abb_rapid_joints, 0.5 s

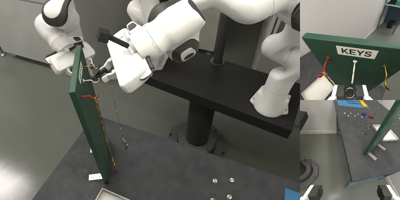R joints -17 -2 -2 131 60 76 42, 555 -367 208, 17 83 -53, 98 -9 16, 80. L joints 13 19 24 89 13 14 -23, 726 -61 446, 65 -60 -48, -68 -74 0, 15. Camera 1088 317 877, -57 -38 -73, -52 85 -4
T_ROB_R: MoveAbsJ [-17.4,-2.0,-1.6,131.2,60.1,75.7,41.5], vmax, fine, tool0;
T_ROB_R: g_MoveTo 80.0;
T_ROB_L: MoveAbsJ [12.5,18.5,23.6,88.8,13.4,13.7,-23.1], vmax, fine, tool0;
T_ROB_L: g_MoveTo 14.8;

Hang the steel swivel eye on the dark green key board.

T_ROB_L: MoveAbsJ [13.5,21.6,23.8,86.8,12.7,10.8,-22.9], vmax, fine, tool0;
T_ROB_L: g_MoveTo 10.0;
